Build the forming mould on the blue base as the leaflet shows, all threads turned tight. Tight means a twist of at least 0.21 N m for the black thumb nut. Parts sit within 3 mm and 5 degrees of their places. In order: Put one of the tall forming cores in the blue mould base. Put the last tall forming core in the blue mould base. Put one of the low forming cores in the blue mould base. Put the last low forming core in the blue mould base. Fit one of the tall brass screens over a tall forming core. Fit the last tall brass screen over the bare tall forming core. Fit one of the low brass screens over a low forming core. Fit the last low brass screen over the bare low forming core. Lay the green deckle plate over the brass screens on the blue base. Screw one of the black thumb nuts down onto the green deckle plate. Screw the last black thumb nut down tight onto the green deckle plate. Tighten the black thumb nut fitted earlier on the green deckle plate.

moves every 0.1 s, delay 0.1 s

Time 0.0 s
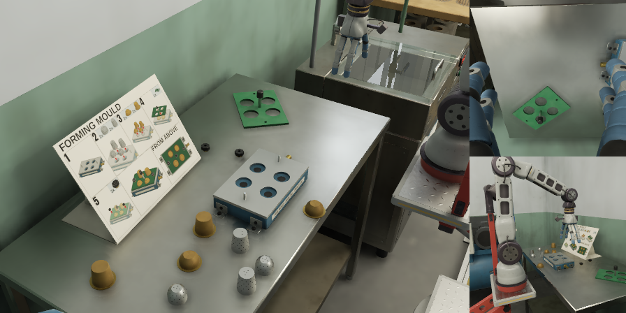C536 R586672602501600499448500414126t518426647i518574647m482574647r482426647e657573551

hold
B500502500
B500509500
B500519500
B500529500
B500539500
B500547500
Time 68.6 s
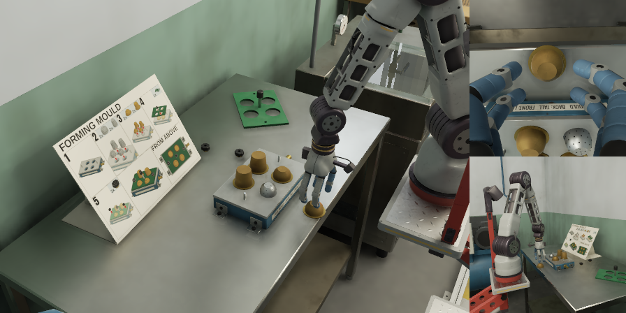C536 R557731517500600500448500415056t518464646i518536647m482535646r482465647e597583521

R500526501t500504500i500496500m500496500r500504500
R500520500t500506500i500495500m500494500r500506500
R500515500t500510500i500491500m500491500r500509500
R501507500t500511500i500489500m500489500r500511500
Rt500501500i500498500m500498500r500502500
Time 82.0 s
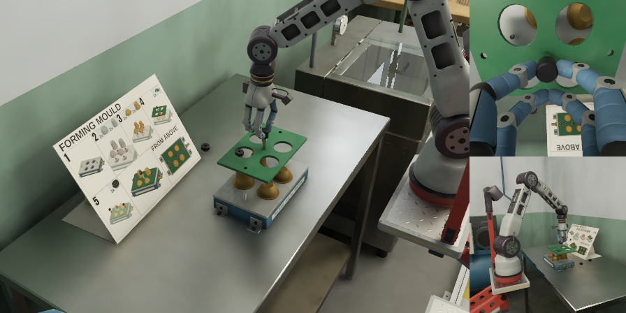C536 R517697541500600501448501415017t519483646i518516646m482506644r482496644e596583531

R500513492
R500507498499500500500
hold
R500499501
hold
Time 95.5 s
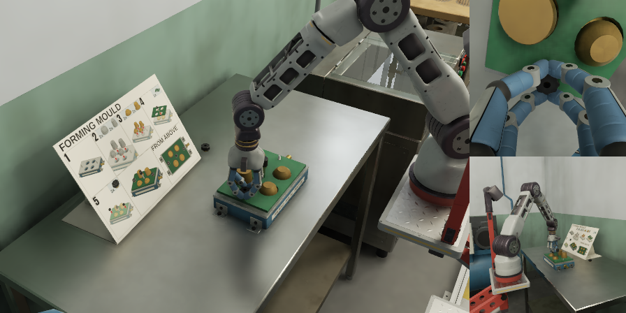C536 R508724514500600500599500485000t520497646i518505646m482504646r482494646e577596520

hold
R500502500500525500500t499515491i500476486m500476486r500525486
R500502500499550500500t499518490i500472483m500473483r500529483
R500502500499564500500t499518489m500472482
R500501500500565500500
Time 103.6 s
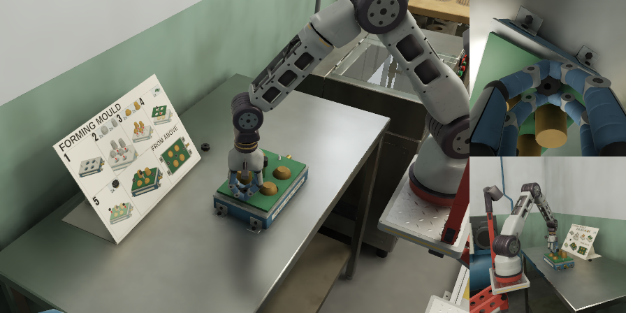C536 R508725514501600500403500523000t520498644i518504645m482504644r482496644e575597520

R500498500500565501500
R500498500500565500500
R500499500499564500500r500524486
R500499500499564501500
R500498500500565500500
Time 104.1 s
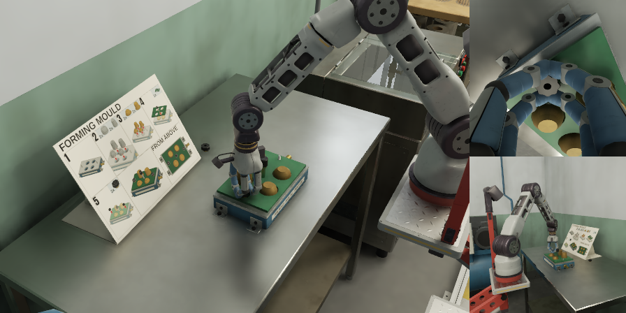C536 R508725514500600500478500597000t520498644i518503645m482504644r482496644e576596520

R500499500500565500500
R500499500500565500500
R500499500500565501500
R500499500499565500500
R500499500499552500500t499511494i500479488m500480489r500521488
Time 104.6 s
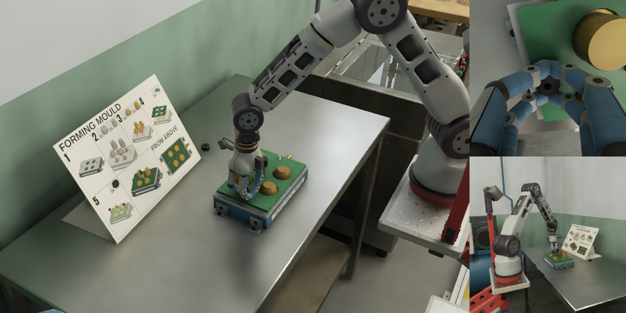C536 R508725514500600500578500562000t520498644i518504645m482504644r482496644e576596520

R500498500500529500500t499501498i500492495m500493496r500508495
Rt499489502i500508501m500508502r500492501
R500497500500500500500t499484503i500514502m500513503r500487502
R499495500500485500500t499484503i500516502m500514502r500486502
R500494500500462500500t499489502i500513501m500513502r500487502
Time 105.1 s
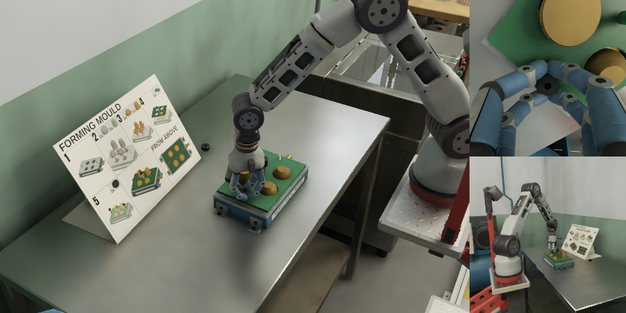C536 R508725514500600500595500531003t519490645i518509645m482509645r482491645e576596520

R500495500501443500500t499497501i500505501m500506501r500495501
R501497500501436500500t499501500i500500501m500501500r500499500
R500498500501435500500i500498500m500498500r500502500
R500499500500435500500
R500500500500435500500m500498500
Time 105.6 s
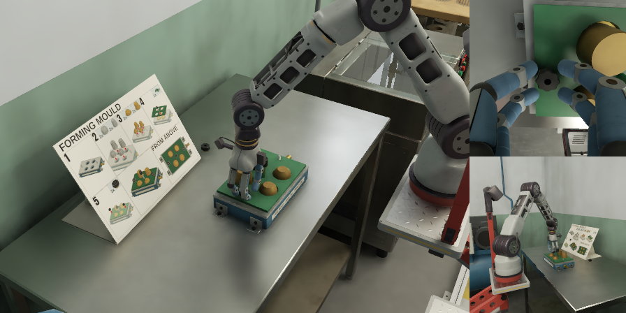C536 R508723514500600500526500597021t518482647i518519647m482519647r482481647e577595520

R500500500500435500500
R500500500501436500500
R500500500501436500500
R500500500501435500500
R500500500500435500500
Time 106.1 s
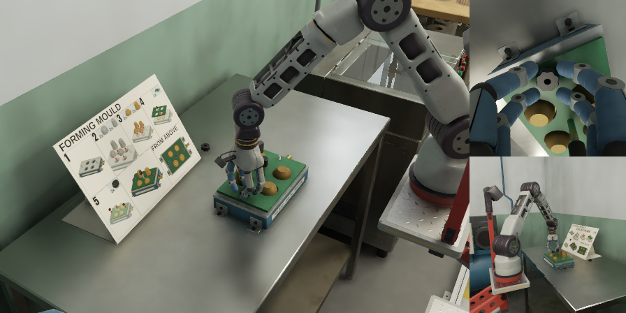C536 R508723514500600500432500574020t518482647i518518647m482518647r482482647e577595520

R500500500500435500500
R500500500501435500500
R500500500501435500500
R500500500501435500500
R500500501501435499500
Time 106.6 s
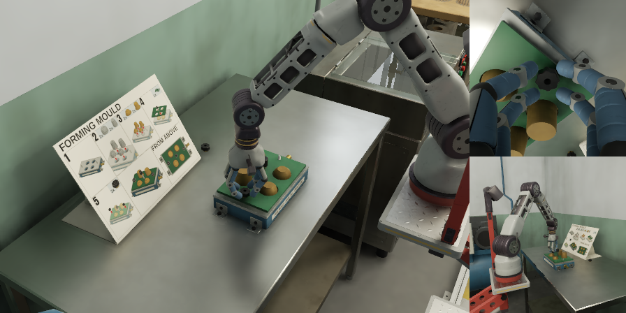C536 R508723514500600500408500460020t518482647i518518647m482518647r482482647e577595521

R500500500501435499500
R500500500500436500500
R500500500500436500500
R500501500501435500500
R500502500501435500500
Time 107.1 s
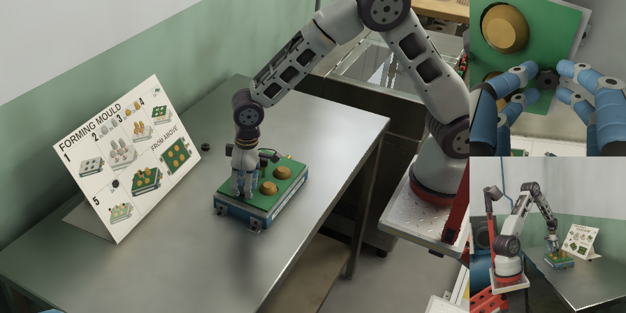C536 R508723514500600500496500400020t518482647i518518647m482518647r482482647e577595521

R500503500500435500500
R500503500500435500500
R500503500501435500500
R500503500501435500500
R500503500501449500500t500504500i500496500m500496500r500504500
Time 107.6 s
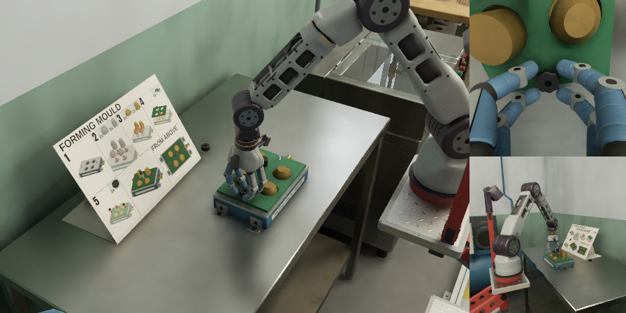C536 R508724514500600500588500453020t518482647i518518647m482518647r482482647e576596520

R500502500500474500500t500505500i500495500m500495500r500506500
Rt500505500i500495500m500494500
Rt500505500i500495500m500494500r500506500
Rt500505500i500495500m500494500r500506500
Rt500505500i500495500m500494500r500506500
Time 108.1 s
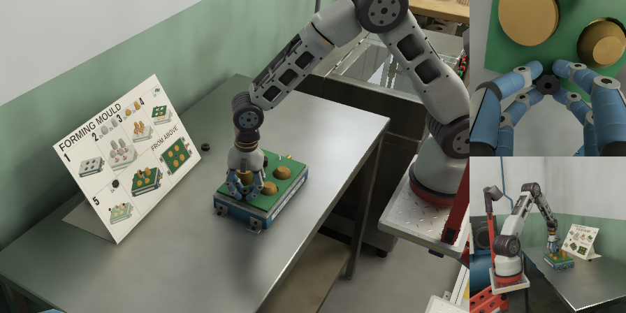C536 R508725514500600500599500485008t518488647i518512647m482512647r482488647e576596520

Rt500501500i500494500m500499499r500501499
R500500500500504500500t500507496i500489495m500488494r500512494
R500501500500525500500t500514492i500480489m500478488r500522488
R500500500500548500500t500515492i500480488m500477488r500523488
R500499500500562500500t500512494i500482490m500478489
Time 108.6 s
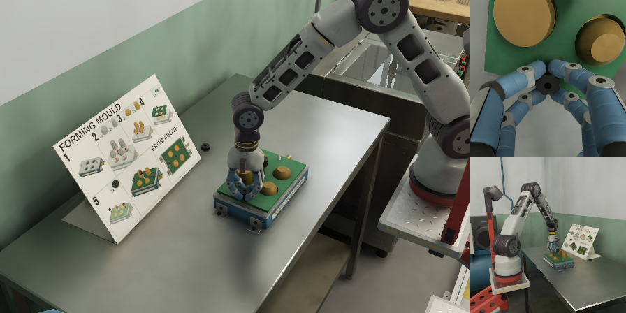C536 R508725514500600500594500465000t519494645i518507645m482507645r482493646e576596520

R500499500499564500500m500482491r500518491
R500499500499565500500t500512494i500481490m500480489r500520489
R500498500500565500500t499514493i500479488m500477487r500523487
R500499500500565500500t499515492i500476486m500475486r500525485
R500499500500564500500
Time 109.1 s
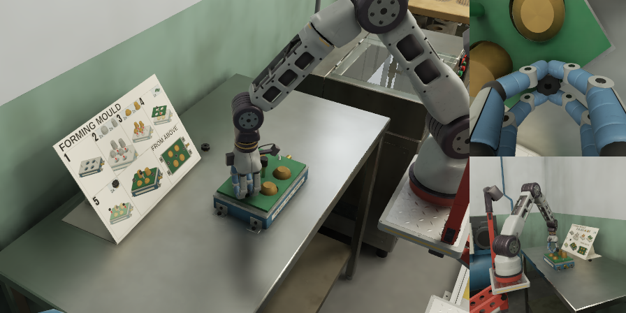C536 R508725514500600500510500400000t519495644i518506645m482506645r482494645e576596520

R500498500499565500500
R500498500499565500500m500476485
R500498500499565501500t499513493i500477486m500477486r500525485
R500498500500564500500t499513493
R500498500500565500500m500477486
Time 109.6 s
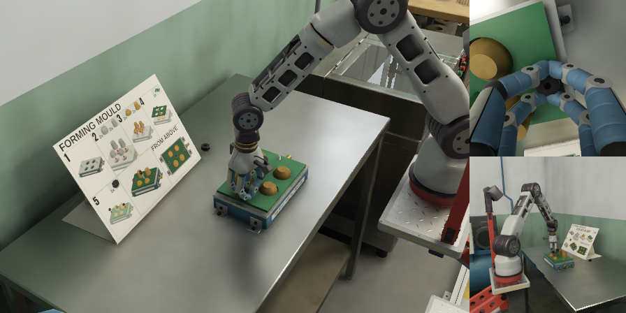C536 R508725514500600500415500448000t519498643i518504644m482503644r482495645e576596520

R500498500499565500500t499513493
R500498500499565500500
R500498500499565500500
R500498500500565500500
R500498500500564500500
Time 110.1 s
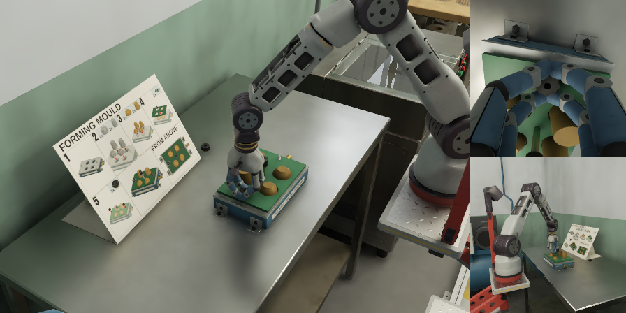C536 R508725514500600500410500544000t520499643i518504644m482503644r482495645e575597520

R500498500500564500500i500476486m500477486r500526485
R500498500499565501500
R500498500500565501500
R500498500500565500500
R500498500500565500500
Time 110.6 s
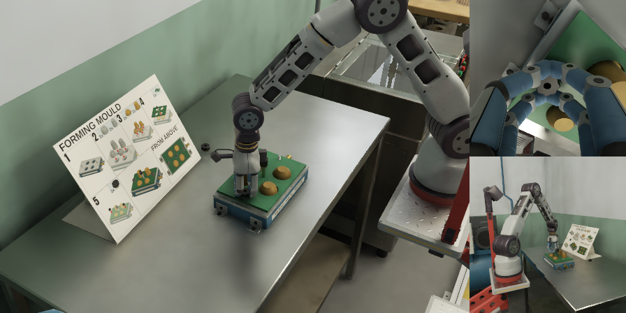C536 R508725514500600500500500600000t520499643i518504645m482503644r482495645e576596520

R500499500499565501500t498513493i500476485m500476486
R500498500500565501500
R499498500500561500500t499513493m500477486
R499499500500541500500t499506496i500484491m500485491r500518490
R499498500500518500500t499494501i500500498m500502499r500501498
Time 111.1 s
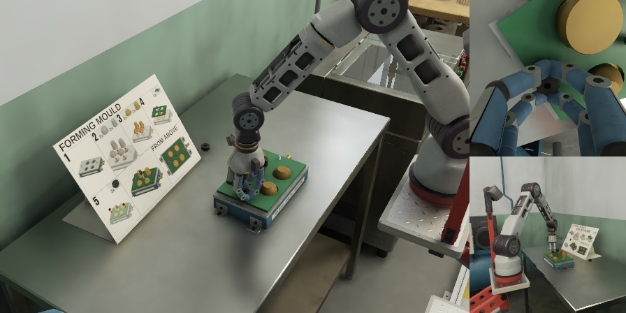C536 R508725514500600500593500537000t520499644i518505645m482503645r482495645e576596520

R500497500t499485503i500511501m500513502r500489501
R500496500500495500500t499483503i500514501m500515502r500487501
R500494500500473500500t498484503i500514502m500515502r500486502
R500495501500451500500t499493501m500512501r500492501
R500496500500438500500t499500500i500502500m500503500r500498500
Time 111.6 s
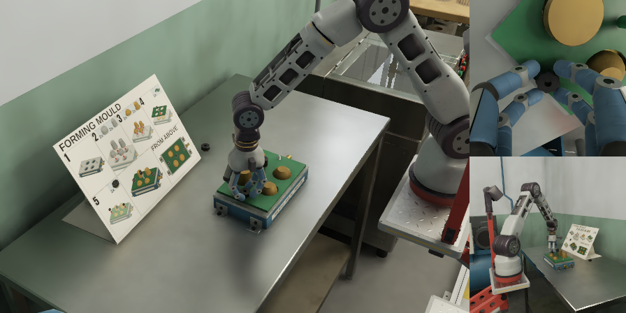C536 R508724514500600500586500551021t519481647i518518646m482518647r482482647e577596520

R501497500501435500500i500499500m500499500r500501500
R500499500501435500500i500498500m500496500
R500500500501435500500i500498500
R500500500500435500500
R501500500500435500500
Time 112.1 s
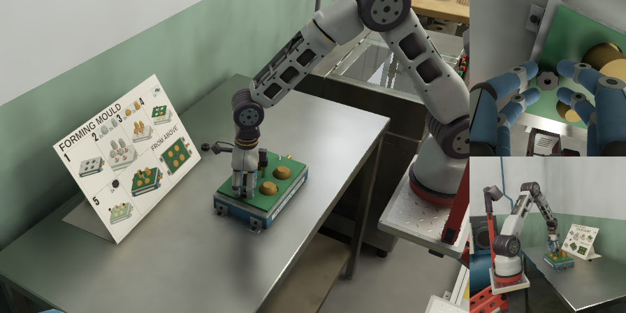C536 R508723514500600500492500600020t518482647i518518647m482518647r482482647e577595520

R500500500501436500500
R500500500501436500500
R500500500501435500500
R500500501500435499500
R500500500500435499500
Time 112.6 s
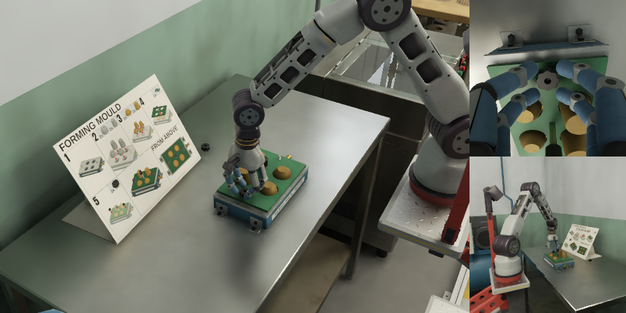C536 R508723514500600500407500537019t518482647i518518647m482517647r482482647e577595521

R500500500500435500500
R500500500501435500500
R500500500501435500500
R500500499501435500500
R500500500500435500500
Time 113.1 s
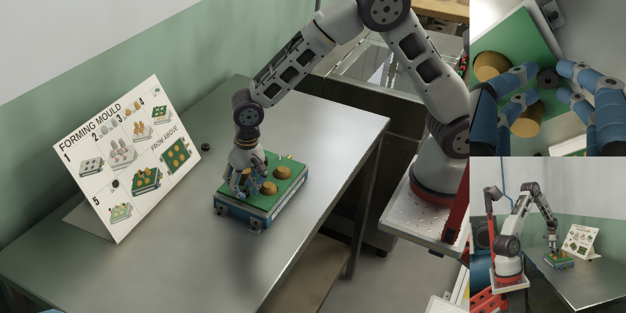C536 R508723514500600500420500441019t518482647i518518647m482517647r482482647e577595520

R500500500500435500500
R500500500500436500500
R500501500501436500500
R500503500501435500500
R500504500501435500500
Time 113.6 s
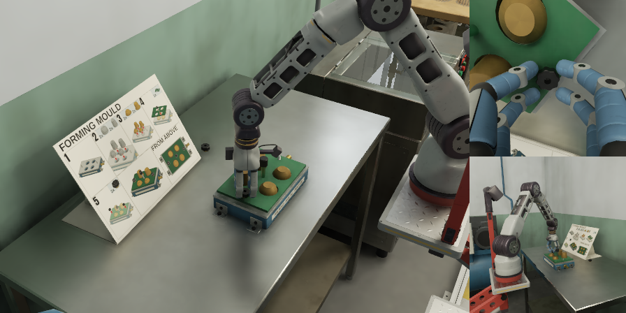C536 R508723514500600500529500404019t518482647i518518647m482517647r482482647e577595521

R500503500501435500500
R500503500501435500500
R500503500500439500500t500502500i500498500m500498500r500502500
R500503500500461500500t500505500i500495500m500495500r500505500
R500501500t500505500m500495500r500505500
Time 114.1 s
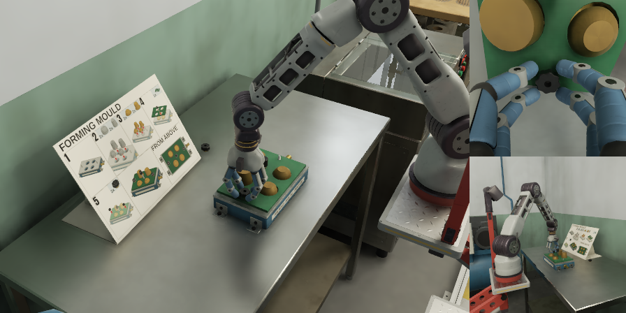C536 R508725514500600500598500480018t518483647i518517647m482517647r482483647e576596521

Rt500505500i500495500m500495500r500505500
Rt500505500i500495500m500495500r500505500
Rt500505500i500495500m500495500r500505500
Rt500503500i500495500m500494500r500506500
Rt500504498i500494497m500493497r500506497
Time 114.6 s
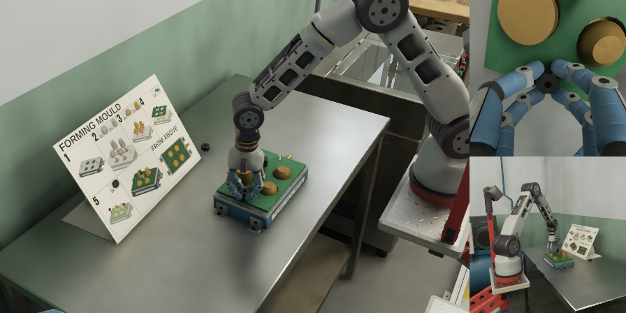C536 R508725514500600500599500485005t518490647i518511647m482511648r482489647e576596520

R500500500500514500500t500512494i500483491m500483491r500517491
R500501500500537500500t500518490i500475485m500474485r500525485
R500500500500556500500t500514493i500481490m500480489r500520490
R500499500499563500500r500518491
R500499500499565500500t499513493i500483491m500481489r500517491
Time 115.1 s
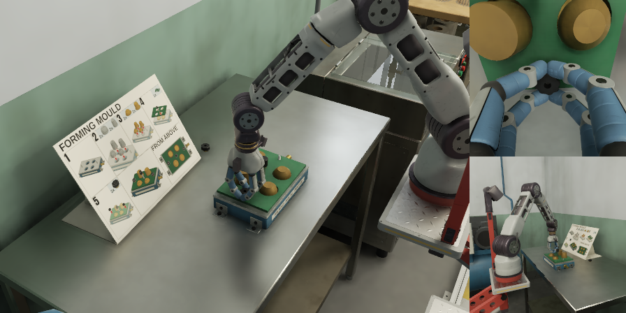C536 R508725514500600500570500428000t519493645i518506644m482506645r482494645e576596520

R500499500499565500500t499515492i500480489m500478487r500520489
R500499500500565500500t499516491i500478487m500476485r500522487
R500498500500565500500
R500498500499565500500t499517491m500475485r500522487
R500498500499565500500i500478488
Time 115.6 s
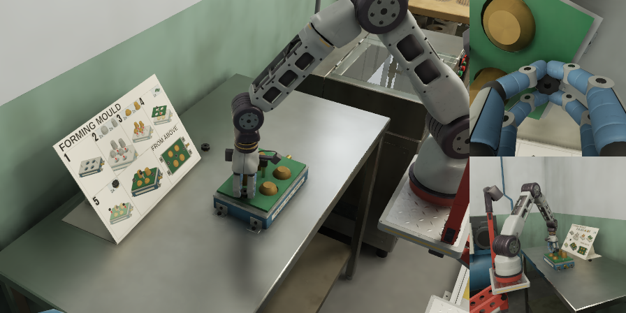C536 R508725514500600500466500406000t519494645i518506644m482506645r482495644e576596520

R500498500499565500500
R500498500500564500500
R500498500500564500500
R500499500500565501500
R500499500499565501500
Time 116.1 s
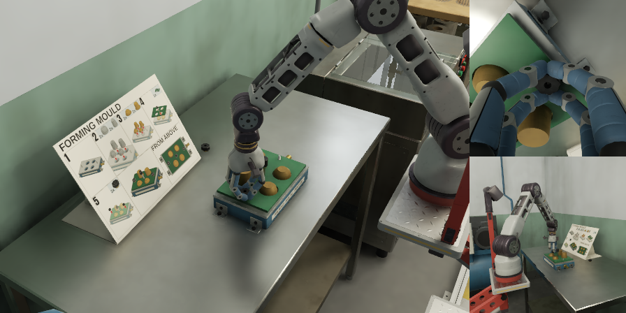C536 R508725514500600500401500489000t519494645i518506644m482506645r482495644e576596520

R500498500499565500500
R500498500499565500500
R500499500500565500500
R500499500500565500500
R500499500500565500500
